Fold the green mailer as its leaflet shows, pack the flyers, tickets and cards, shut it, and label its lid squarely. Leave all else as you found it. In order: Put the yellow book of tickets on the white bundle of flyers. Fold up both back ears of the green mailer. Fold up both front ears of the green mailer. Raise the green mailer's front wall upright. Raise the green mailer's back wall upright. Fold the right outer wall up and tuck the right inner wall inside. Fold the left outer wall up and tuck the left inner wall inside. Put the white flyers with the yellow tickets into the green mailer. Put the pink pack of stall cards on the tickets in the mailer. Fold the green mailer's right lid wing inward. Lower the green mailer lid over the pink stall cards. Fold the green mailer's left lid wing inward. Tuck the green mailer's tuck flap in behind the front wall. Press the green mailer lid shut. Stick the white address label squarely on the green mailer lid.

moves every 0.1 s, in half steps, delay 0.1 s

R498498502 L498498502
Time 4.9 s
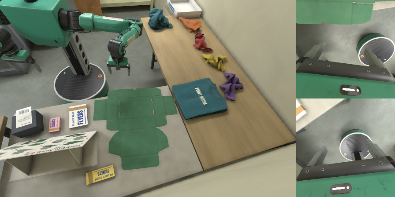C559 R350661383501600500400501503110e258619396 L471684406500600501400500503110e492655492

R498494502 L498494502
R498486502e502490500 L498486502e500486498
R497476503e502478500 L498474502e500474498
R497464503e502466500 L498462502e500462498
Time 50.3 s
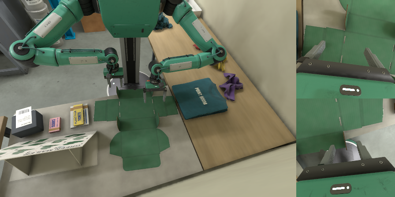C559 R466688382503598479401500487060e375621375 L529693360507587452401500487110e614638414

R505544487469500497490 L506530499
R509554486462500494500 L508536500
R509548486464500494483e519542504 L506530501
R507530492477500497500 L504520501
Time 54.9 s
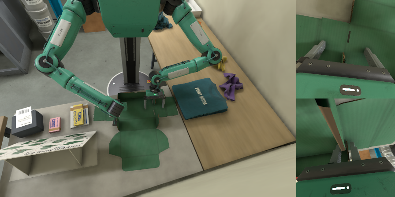C559 R472710359494585552401501487025e397633369 L531713360506588453401500487110e613646418

R499476466494500501500
R499462441496500501514
R503458428
R505470421
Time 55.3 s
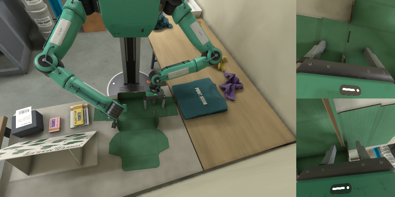C559 R472705350493586550401500487059e400629367 L531713360506588453401500487110e613646418

R508488414502500500500e566488483
R511502412504500501500
R513506411506500501500
R512508426504500501481
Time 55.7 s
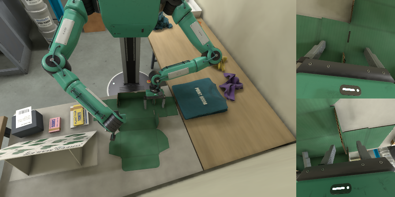C559 R474703332493585552401500487059e417628365 L531713360506588453401500487110e613646418

R508504461
R504502491500498500473
R502500502
R505500503498500500480
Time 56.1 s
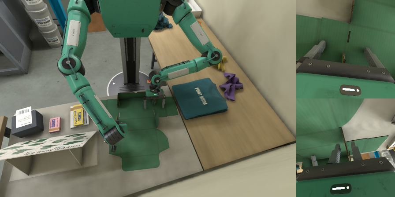C559 R475703324493584554401500487020e425629365 L531713360506588453401500487110e613646418

R505500503
R503500503
hold
hold
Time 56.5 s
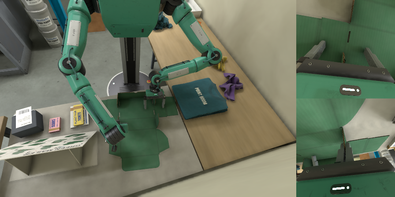C559 R476703324493584554401499487002e425629365 L531713360506588453401500487110e613646418

R502496508485498497500
R499492513468498495500
R498490519457498491500e399468498
R497490523451498490500
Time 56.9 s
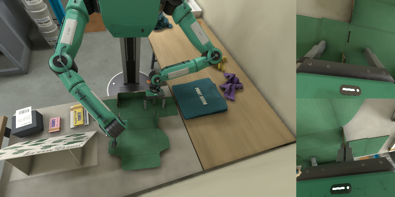C559 R476702326495593536401499487002e411625364 L531713360506588453401500487110e613646418

R497492525447498491500
R496494528447498491500
R496498529447498491500
R497502531445498492500
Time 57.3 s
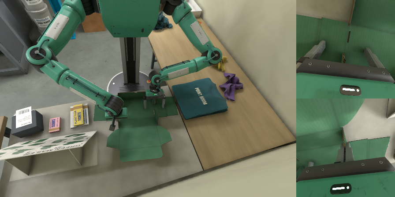C559 R475699331500600497401499488002e393619367 L531713360506588453401500487110e613646418

R495506534445498492500e458494513
R495512534447498493500
R495518532449498493500
R497522531451496492500
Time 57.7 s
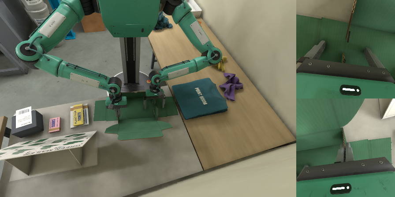C559 R474698336505589454401500488002e385619370 L530713360506588453401500487110e612646418

R496530529452496494500
R496534528454498494500e501560516 L500514502498500498480
R497540525462498494500e507558515 L500510502
R496542521472498496500e509552514 L500506502496500499462
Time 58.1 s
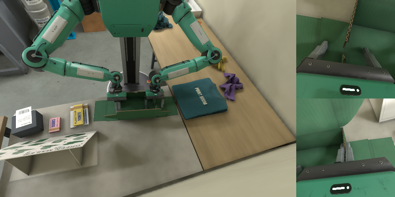C559 R474701342510564424401500488002e384631373 L530713360506588454401500487090e612646418

R499538515489498498500 L500502502
R499532506502498502500 L502498500496498499461
L502498500
L502498500498500498461
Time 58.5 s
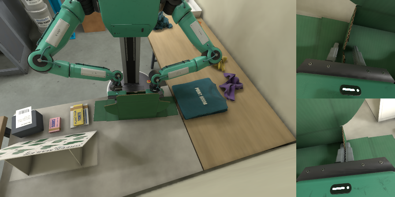C559 R473703344510558419401500488002e384634375 L530712360506588453401500487030e613646418

R502522498
L500500500
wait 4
L502508498
L502514498
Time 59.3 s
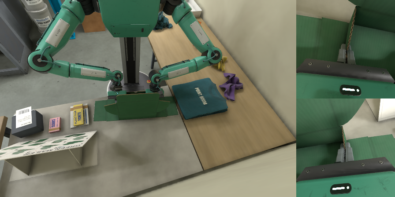C559 R473703344510558419401500488002e384634374 L530712360506588453401500487002e613646418

L502520498
L502524500
L502526500
hold
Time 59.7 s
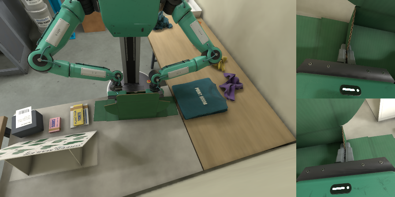C559 R473703344510558419401500488002e384634374 L530712360506588453401500488002e613646418

L504526499
hold
R502502498500500500500
hold
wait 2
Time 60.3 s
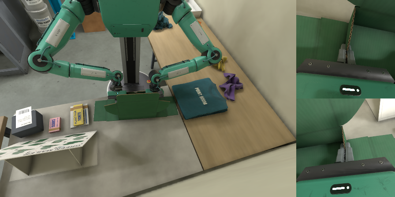C559 R473703344510558419401500488002e384635375 L530712360506588453401500488002e613646418

R500500500
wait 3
R500500500500500500524
hold
hold
R500500500
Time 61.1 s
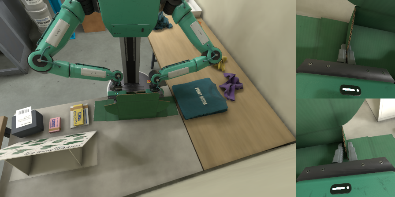C559 R473703344510559420401500488026e384635375 L530712360506588453401500488002e613646418

R500500500500500500511
R498488517504498501500
R495468542
R491456551511498502500e482478500
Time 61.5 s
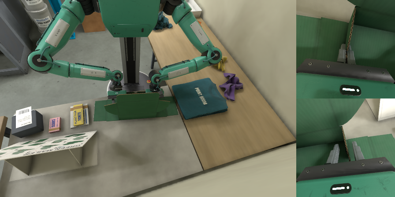C559 R473701347510560421401500487037e383634375 L530712360506588453401500488002e613646418

R486456540523498501500e475460497
R484462522537498500500e465446499
R484470512548496502494e460440503
R483474508551496501500e462440506
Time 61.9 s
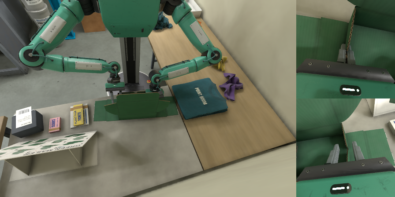C559 R470693354511574434401502485035e376624375 L530712360506588453401500488002e613646418

R480474504551496499494e461442511
R465478499548494496500e444448525
R443484494543494489494e422460546
R417492487536494480500e403468570 L502522500496498501500
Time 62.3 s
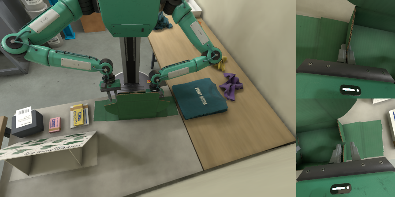C559 R464688355515592465402510483019e364613381 L530712360506588453401500487002e613646418

R400498483531494475493 L502518500497498505500
R391500479527494472500 L502516500496498509500
R391500479527494472495 L502514500495498513500
R398502482525494472500 L502512500495498513500
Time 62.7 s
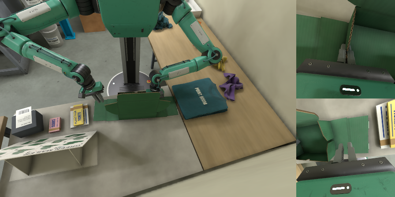C559 R443687351534593486407532483004e343609401 L530712360502588453401496487002e615646420

R408506483525494472500 L502512500495498513500
R440526489522494477500 L502512498495500513500
R483548496515496482495 L502512498495500513500
R519566504511498485500e521532475 L502512498494498510500
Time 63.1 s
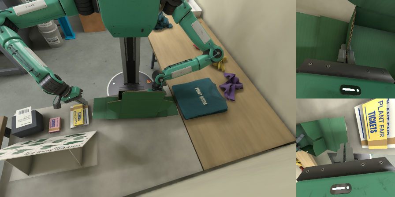C559 R426691348551586502415551486000e338612408 L530712360494587452402487487002e618646424

R534574507509500486500e528536467 L502512500495498505500
R530556506506500490500
R513526505
L500512498
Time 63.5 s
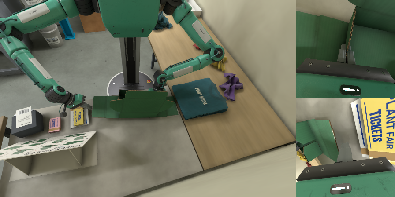C559 R432704348558581508420559489000e342617404 L530712360492587451402484487002e618646424

R500498502
hold
hold
hold
R502500498
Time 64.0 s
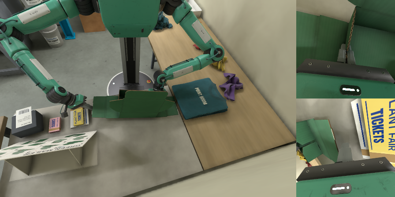C559 R432704349558581507420559489000e342617404 L530712360492587451402484487002e618646424

hold
hold
hold
R515488503
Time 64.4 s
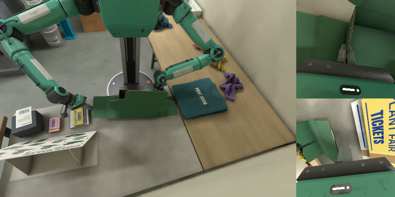C559 R432704348558581507420559489000e342618404 L530712360492587451402484487002e618646424

R528476504
R529458504
R526444507
R530440506500500502500 L500512500498500500500
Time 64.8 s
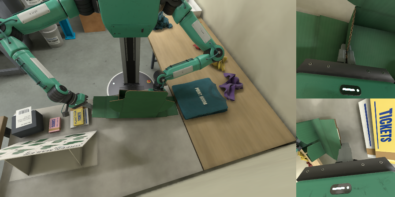C559 R436696349558581507420559489000e342615403 L530712360492587451402484487002e618646424

R530446506501500504500 L500514500498498498500
R532456505500500508500 L500514500499498494500
R534468505499500513510 L500514500500498490500
R534476505497500515500e525478466 L500514500501498485500
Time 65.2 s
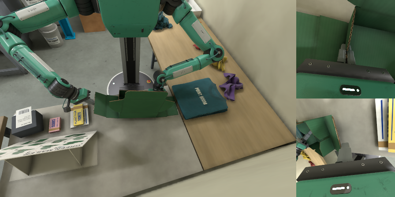C559 R442687350554584507417555489001e344611400 L531712360494587451402486487003e617646423

R536480504498500517515 L500514500501500485500
R536486504498500519500 L500516502501500487500
R536492506498500519515 L502520502502498489500
R538494506496498519500 L502522502502498489500
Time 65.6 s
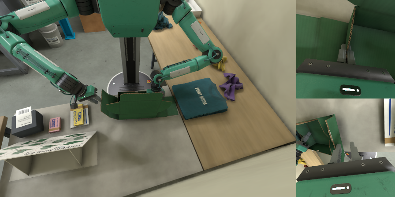C559 R449684350543590505411543489035e350607392 L530712360503587451401496487002e614647420

R538494506496498519515 L502524502
R541490507498500519500 L502524502501500496500
R541488507498500519510
R543490507498500519500
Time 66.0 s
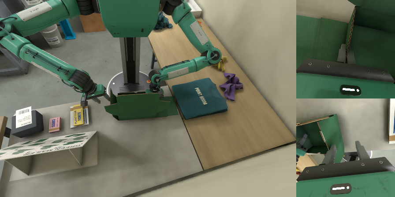C559 R457682352530595504406530488063e360605383 L530712360506588452401500487002e613647419

R538492504498500517500e555480459 L504524501500498498500
R523496503498500511500
hold
hold
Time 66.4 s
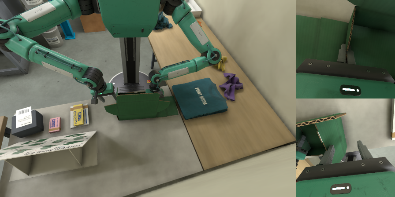C559 R463681352520598502403520487064e367602378 L530712360506588453401500487002e612647418

hold
hold
R526510496486500503514
R547524492471500508500
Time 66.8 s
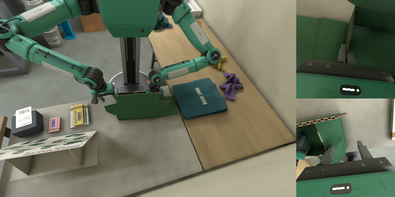C559 R463681352520598501403520487066e368602377 L530712360506588453401500487002e613647419

R551534489463500510500
R540538485463502510500
R531540483465504508500 L502522502
R527542484464504506496
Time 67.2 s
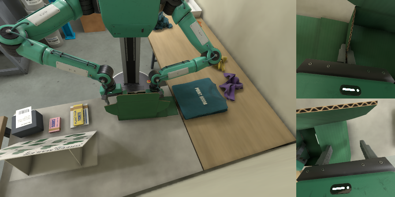C559 R473688350513596477402510484078e380605370 L530712360506588453401500487002e612647418

R523540485464504504500
R521536485466504503490e546536486
R516534490477504505500e538528488
R509536496489504506489e535524490
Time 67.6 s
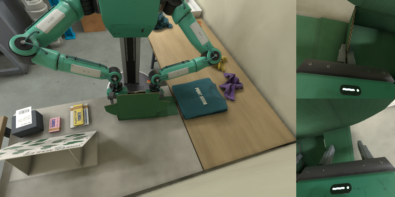C559 R478696347510588454401503485065e388612367 L530712360506588453401500487002e612647418

R500536500497504507500
R494534499499502506488
R490532500
R492530500500500502491
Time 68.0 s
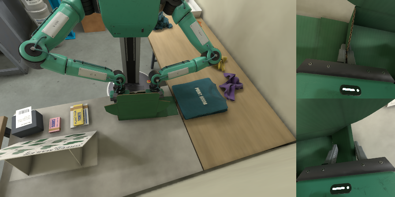C559 R477703346505587451401499487042e391616367 L530712360506588453401500487002e612647418

R489520498500502500492
R494512499500500500490
R491504498500500502488
R492500500501502504478
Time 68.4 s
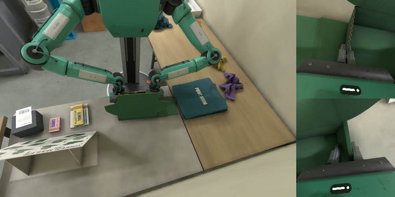C559 R476706346505587451401499488026e390618368 L530712360506588453401500487002e612647418

R492500500500500502500
R492500500502498500500
R498498500503494495500e484490503
R504496501503492487500
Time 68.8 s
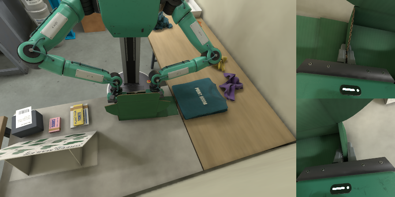C559 R474706346508587451401501486009e387617369 L530712360506588453401500487003e613647418

R505492503505488478500
R503490503505486478500
R501490504502494491500
R501490504501502504500
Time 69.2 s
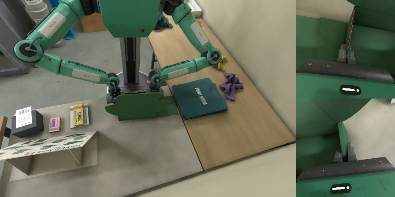C559 R474706345515587453402508483012e384617370 L530712360506588453401500486002e612647418

R503492503500504508500
R502494502500504508500e523494491
R502498502501504504500
hold
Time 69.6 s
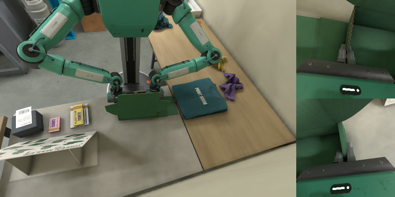C559 R474705345505587451401498487009e388616368 L530712360505588453401499487002e613647419

hold
hold
R500510502502500500500
R500522502502500498500
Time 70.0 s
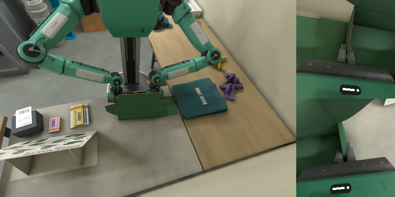C559 R474705345505587451401499487009e388617368 L530712360505588453401499487002e612647418

R500532502
R500542502e512522499
R500554502
R500556502502502500507
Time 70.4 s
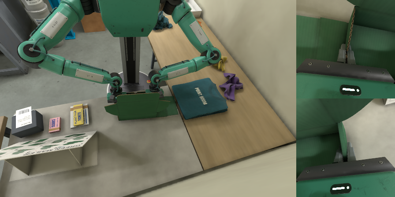C559 R474707345507587451401500486009e388618368 L530712360506588453401500487002e612647418

R500550502502502500500
hold
hold
hold
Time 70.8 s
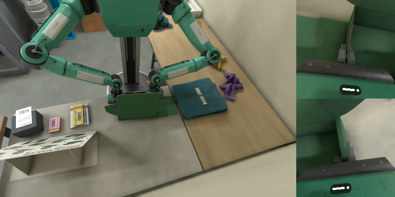C559 R473710346506588454401500486009e389619368 L530712360506588453401500487002e612647418

hold
L502502498500500500500
hold
hold
hold
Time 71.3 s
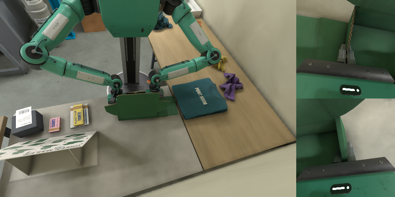C559 R473710346506588454401500487009e388619368 L530712360506588453401500487002e612647418

L500500500
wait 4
L500500500500500500524
hold
hold
hold
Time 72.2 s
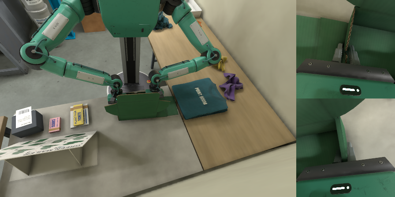C559 R473710346506588454401500487009e388619368 L530712360506588453401500487026e612647418

R502520498496500499492 L500484508498500498510
R503506497 L500456527
R503500497496500499504 L503428534502500502500
R502498498 L512410528510502508500e534452505
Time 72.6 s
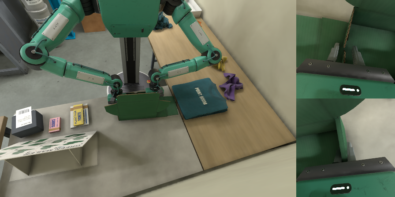C559 R474711346506589454401500486009e388619368 L530706363507588453401500487036e615645419

L529408518517504513492
L544416513521506520500
R498500500497502497500 L568436510522508526493
R498498500498502492500 L592460508521508532500
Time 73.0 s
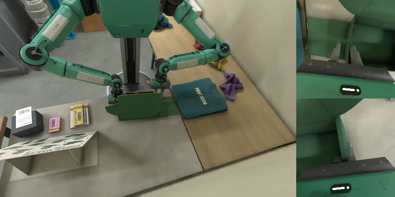C559 R474710346507588453401500486009e388619369 L537688367495593464401490490021e627632427

R498498500499500486500 L608478509520508535492
R498500502500500482500 L613486512518506537500
R497500503502500479500 L611490512518506537495
R496500501502500479500e465506518 L607492511518506537500e529464578
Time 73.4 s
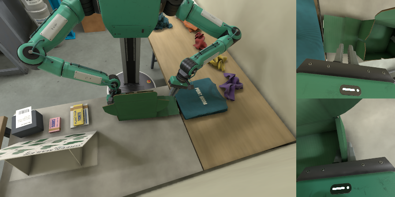C559 R474710346515587454401510487009e381621372 L560684368469593479406467492007e641622451

R496500499502500481500 L581508507516506533500
R496500499500500484500 L537534502510504528500
R496500501501500487500 L496560501509504521493
L471572498508502517500
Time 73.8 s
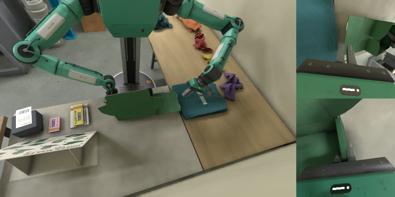C559 R473710346526586455403523488009e376622375 L574688369448585489416447490000e642622456

R498500500 L469560497505500513500
L484532500
hold
hold
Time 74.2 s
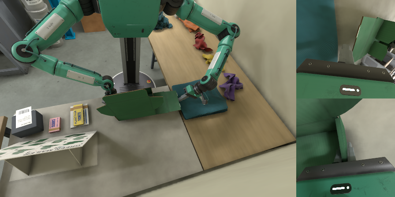C559 R473710346527585455404524487009e375622375 L570698368442581492420441489000e640627454

hold
hold
hold
L496498501
hold
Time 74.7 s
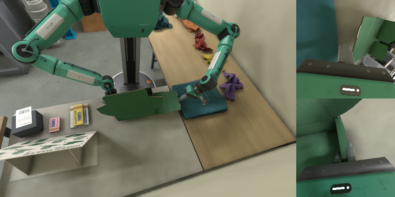C559 R473710346527585455404524488009e375622375 L570698368442581492420442489000e640627454

hold
hold
L484488500
L471476498
